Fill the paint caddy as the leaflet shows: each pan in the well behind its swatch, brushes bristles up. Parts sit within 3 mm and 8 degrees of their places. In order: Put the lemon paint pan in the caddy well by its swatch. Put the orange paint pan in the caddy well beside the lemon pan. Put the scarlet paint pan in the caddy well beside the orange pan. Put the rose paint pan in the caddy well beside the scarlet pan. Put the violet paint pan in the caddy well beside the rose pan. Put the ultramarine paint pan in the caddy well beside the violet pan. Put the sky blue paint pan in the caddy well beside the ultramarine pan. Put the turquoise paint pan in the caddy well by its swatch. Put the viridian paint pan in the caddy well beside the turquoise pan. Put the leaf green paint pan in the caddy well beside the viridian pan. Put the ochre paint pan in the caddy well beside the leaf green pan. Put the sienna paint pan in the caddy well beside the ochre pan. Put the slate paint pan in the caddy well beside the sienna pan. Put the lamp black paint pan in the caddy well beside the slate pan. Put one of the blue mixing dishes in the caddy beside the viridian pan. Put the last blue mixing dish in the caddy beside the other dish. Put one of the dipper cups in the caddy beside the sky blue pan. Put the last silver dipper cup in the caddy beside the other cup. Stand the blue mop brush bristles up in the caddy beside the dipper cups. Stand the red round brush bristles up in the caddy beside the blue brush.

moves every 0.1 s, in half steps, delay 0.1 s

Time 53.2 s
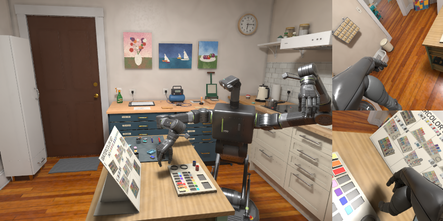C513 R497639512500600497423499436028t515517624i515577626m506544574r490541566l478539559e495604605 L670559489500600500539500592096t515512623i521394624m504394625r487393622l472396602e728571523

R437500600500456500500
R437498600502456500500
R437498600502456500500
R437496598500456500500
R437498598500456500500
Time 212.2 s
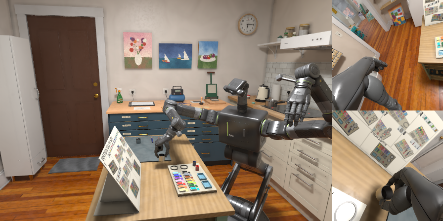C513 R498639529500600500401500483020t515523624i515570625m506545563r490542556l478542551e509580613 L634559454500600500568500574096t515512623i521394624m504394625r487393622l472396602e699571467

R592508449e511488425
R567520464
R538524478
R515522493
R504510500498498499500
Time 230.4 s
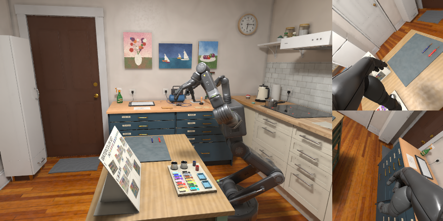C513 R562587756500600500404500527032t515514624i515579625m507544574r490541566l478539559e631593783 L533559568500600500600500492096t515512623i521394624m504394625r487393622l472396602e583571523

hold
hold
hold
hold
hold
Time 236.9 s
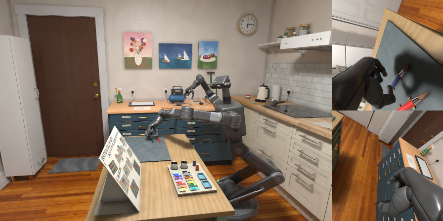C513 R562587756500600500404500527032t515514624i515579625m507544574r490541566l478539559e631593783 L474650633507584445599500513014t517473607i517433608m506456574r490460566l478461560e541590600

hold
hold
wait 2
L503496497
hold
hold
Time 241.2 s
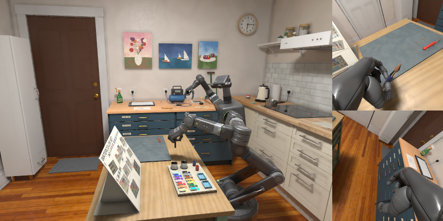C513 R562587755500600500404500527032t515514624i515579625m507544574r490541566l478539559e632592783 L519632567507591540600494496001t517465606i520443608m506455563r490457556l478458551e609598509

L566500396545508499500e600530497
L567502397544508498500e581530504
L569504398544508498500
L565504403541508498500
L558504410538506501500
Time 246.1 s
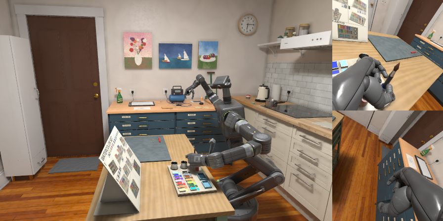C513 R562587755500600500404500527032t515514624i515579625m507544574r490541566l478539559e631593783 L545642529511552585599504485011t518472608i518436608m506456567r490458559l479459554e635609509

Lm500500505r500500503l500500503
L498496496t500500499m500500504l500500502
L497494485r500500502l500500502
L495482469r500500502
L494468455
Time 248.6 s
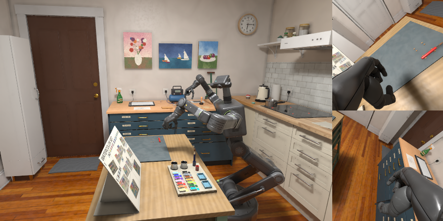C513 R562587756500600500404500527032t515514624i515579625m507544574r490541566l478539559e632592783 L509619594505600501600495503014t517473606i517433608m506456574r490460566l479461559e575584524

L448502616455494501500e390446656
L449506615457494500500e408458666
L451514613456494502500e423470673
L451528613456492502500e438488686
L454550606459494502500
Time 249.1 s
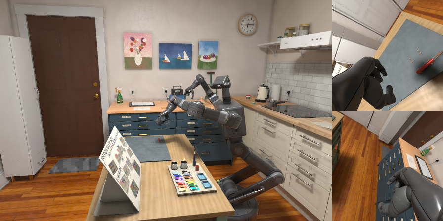C513 R562587756500600500404500527032t515514624i515579625m507544574r490541566l478539559e631593783 L496620619506594466599497511014t517473606i517433608m506456574r490460566l479461559e550573561

L460576590466496500500
L472600563474498499500
L485614532486498501500
L495606509e488556532
L501586498
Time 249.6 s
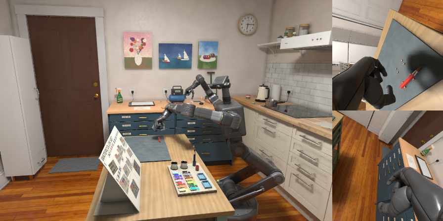C513 R562587756500600500404500527032t515514624i515579625m507544574r490541566l478539559e631593783 L488641635508584446599500515014t517473606i517433608m506456574r490460566l479461559e542582593

L501554498
L503528500
hold
hold
hold
hold
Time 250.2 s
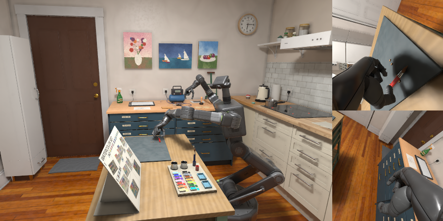C513 R562587756500600500404500527032t515514624i515579625m507544574r490541566l478539559e631593783 L488651635508584446599500514014t517473606i517433608m506456574r490460566l479461559e541588595

hold
L504496495
hold
L502496494
hold
hold
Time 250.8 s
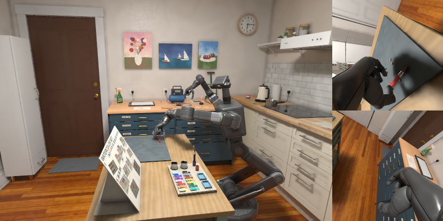C513 R562587756500600500404500527032t515514624i515579625m507544574r490541566l478539559e631593783 L488650635508584446599500514014t517473606i517433608m506456574r490460566l479461559e541588594

hold
L506522500500502500500t500495500i500505500
L508542499
L507542498
L503518497i501505500
L501502498500500500500t500499500i500505500
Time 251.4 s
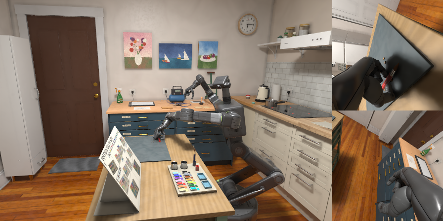C513 R562587756500600500404500527032t515514624i515579625m507544574r490541566l478539559e631593783 L489656635507584446599500514007t517469606i518437607m506456574r490460566l479461559e540591594

Lt500499500
Lt500497500i500505500
Lt500496500
hold
Lt501500500i500501500
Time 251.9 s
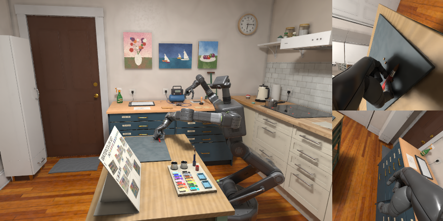C513 R562587756500600500404500527032t515514624i515579625m507544574r490541566l478539559e631593783 L489656635507584446599501514002t517466607i518441608m506456574r490460566l479461559e540592594

Lt501499498i501504498r500500499
Lt501496497i501506496m500500497r500500497l500500498
Lt501494497i502508496
Lm500500497r500500497l501500497
L504496498t500494497i501508497m500500497r500500497
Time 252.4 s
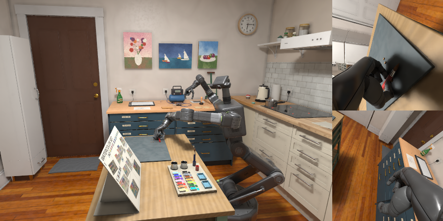C513 R562587756500600500404500527032t515514624i515579625m507544574r490541566l478539559e631593783 L489656635507584446599500514001t518465605i519442607m507456571r490460563l479461557e540592594

L504486498m500500497r500500497l501499498
L505456497t500494497m500500497r500500497l500500498
L507422492503500500500t500495498i501507497m500500497r500500497l500500498e507452485
L508394481506502500500t500497499i501504498m500500497l500500498e510438467
L513384472511502499500i501503498m500500497r500499498l500499498e515432449
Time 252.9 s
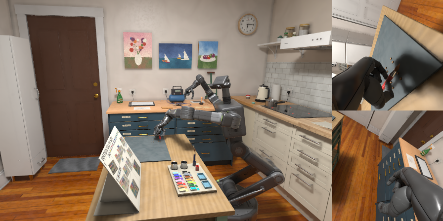C513 R562587756500600500404500527032t515514624i515579625m507544574r490541566l478539559e631593783 L490647634507584447599500514001t517465606i518443608m507456567r491460559l479461554e541588593

L521384454516502500500m500499498e518436426
L527390441521502500500r499498499l500499499e524442410
L535400425524502500500e534454384
L542410415530504499500t500496498i500504497e543468373
L548426404534504500500i501505497m500500499r500499499l500499499e556484358
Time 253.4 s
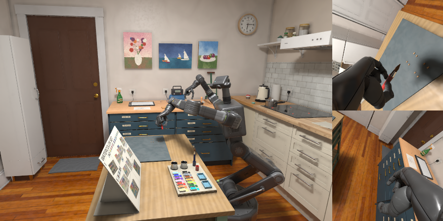C513 R562587756500600500404500527032t515514624i515579625m507544574r490541566l478539559e631593783 L495622622506591460599498511001t517465606i519443608m507455564r490458558l479459552e546573573

L550436395538504498500t501495498i501506497
L553450390538504498500t501494497i501507497r500499499
L552460387541506498500t501493496i501507496r500499499
L555470384541506498500
L555478381543506500500t501492497i502508496e620552376
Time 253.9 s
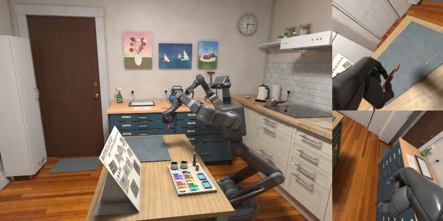C513 R562587756500600500404500527032t515514624i515579625m507544574r490541566l478539559e631593783 L507610599505599490600496506001t518465606i518443608m507455563r490457556l478458551e563575539

L556486379543504500500
L556490382543504500500
L556496382543506500500
L555498381543506500500
L555500381543506500500
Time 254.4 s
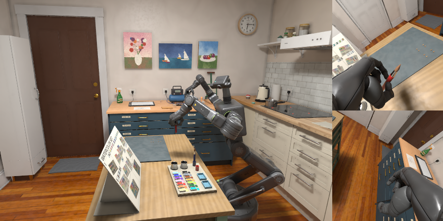C513 R562587755500600500404500527032t515514624i515579625m507544574r490541566l478539559e631593783 L520607573505597524600495499001t518465606i520443608m507455563r490457556l478458551e593589514

L555500381543506500500
L555500384543506500500t500493497i500507496
L554502385541506498500e590540493
L555504384541506498500e575536498
L554506385541506498500t501494497e557530501
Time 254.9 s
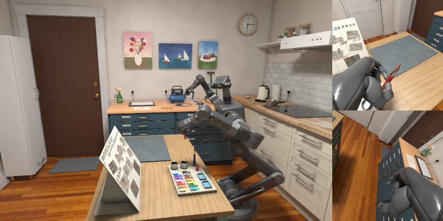C513 R562587755500600500404500527032t515514624i515579625m507544574r490541566l478539559e631593783 L533607546507583555600496493001t517465607i518443608m507455563r490457556l478458551e621601508

L552514387543506500500e546524502
L552526390541506498500e533518502
Re499502502 L549548397538504498500e523518504
L540568413533504499500
L527590441521504500500
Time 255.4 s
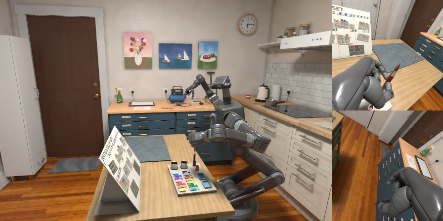C513 R562587755500600500404500527032t515514624i515579625m507544574r490541566l478539559e631593783 L545613521510560579599499488001t518465607i518443608m507455563r490457556l478458551e631607508

L513600472510502501500
L504588493
L500566500
L499536502
Lt500496497i501505497
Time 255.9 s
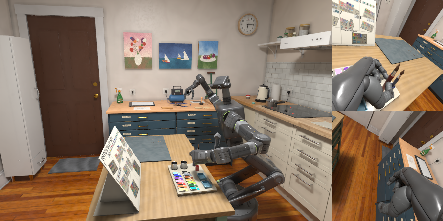C513 R562587755500600500404500527032t515514624i515579625m507544574r490541566l478539559e631593783 L548632515511554583599500487001t518465607i518443608m507455563r490457556l478458551e633609509

Lt500497498i501503498m500500501r500500501
Lm500500502r500501502l501501501
Ll501501502
Lm500500502
Li500504498l500500501
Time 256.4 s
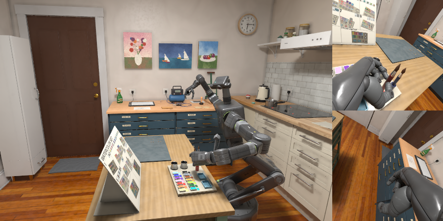C513 R562587755500600500404500527032t515514624i515579625m507544574r490541566l478539559e631593783 L548633515511554583599500487002t518466606i519443608m507455565r490458558l479459553e633609509

L499498504
hold
hold
L499498502
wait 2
L496502502507502501500
L495506503511502502500
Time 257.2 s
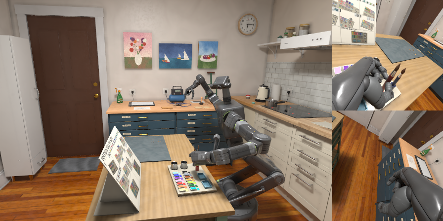C513 R562587755500600500404500527032t515514624i515579625m507544574r490541566l478539559e631593783 L548633516511555583599500487002t518466606i518443608m507455566r490458558l478459553e633609509

L496510502
L499510502504500501500
L499508502
L499508502
L499508502
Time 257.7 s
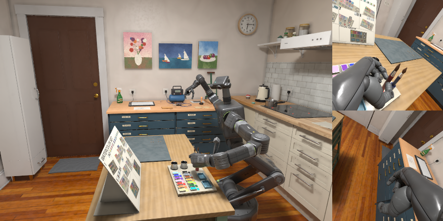C513 R562587755500600500404500527032t515514624i515579625m507544574r490541566l478539559e631593783 L547635516511550586599502486002t518466606i518443608m507455566r490458558l478459553e632609509

L500506500
L500504500
hold
hold
hold
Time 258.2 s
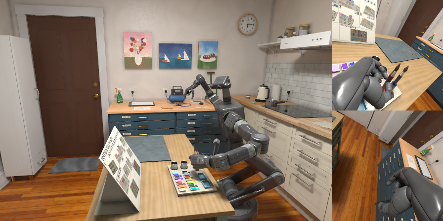C513 R562587755500600500404500527032t515514624i515579625m507544574r490541566l478539559e631593783 L547637516511550586599502486002t518466606i518443608m507455566r490458558l478459553e631609509

L500512503
L500524503
L499528502e496508502
L500522500
L500512500
hold
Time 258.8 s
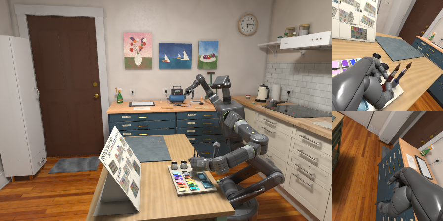C513 R562587755500600500404500527032t515514624i515579625m507544574r490541566l478539559e631593783 L547641516511550586599502486002t518466606i518443608m507455566r490458558l478459553e631610509

hold
hold
Lt500498499i501502499
Lt500499500i500501500
Lt500501500i500499500
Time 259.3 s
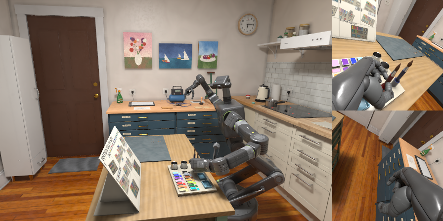C513 R562587755500600500404500527032t515514624i515579625m507544574r490541566l478539559e631593783 L547642516511550586599502486002t518466606i518443608m507455566r490458558l478459553e631610509

Lt500502500i499498500
Lt500503500i500497500
Lt500503500i500497500
Lt500508501i499491500m500501504r500500502l500500502
Lt499512500i498486499m500501505
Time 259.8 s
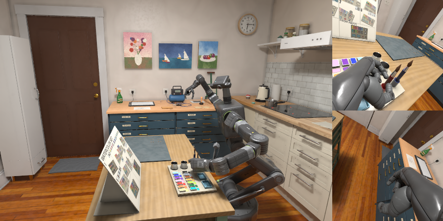C513 R562587755500600500404500527032t515514624i515579625m507544574r490541566l478539559e631593783 L547642516511550586599502486006t518469606i518440608m507455566r490458558l478459553e631610509

Lt498514502i498483500m500500506r500503504l501502503
Lt497515510i498483509m500500504r500502504l501502503
Lt498515515i498483517m500500503l500501504
Lt500519515i499483515r500500502
Lt501517508i500488508r500500502l500500502
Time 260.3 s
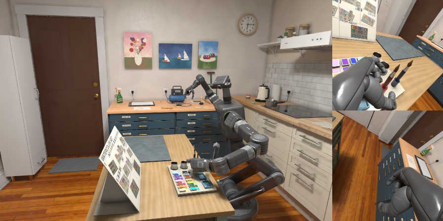C513 R562587755500600500404500527032t515514624i515579625m507544574r490541566l478539559e631593783 L547642516511550586599502486038t515489616i515415618m507456573r490460563l479461557e631610509

Lt502510503i501493502r500500502
Lt499504500i500496500
Lt499501500
L498496496
L497492485
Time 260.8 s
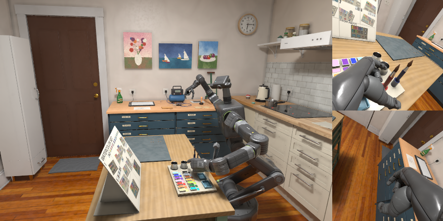C513 R562587755500600500404500527032t515514624i515579625m507544574r490541566l478539559e631593783 L547642516511550586599502486062t515505625i515401626m507456574r490460566l479461559e631610509

L495482469
L494468455
L494452458
L495438475
L498424490
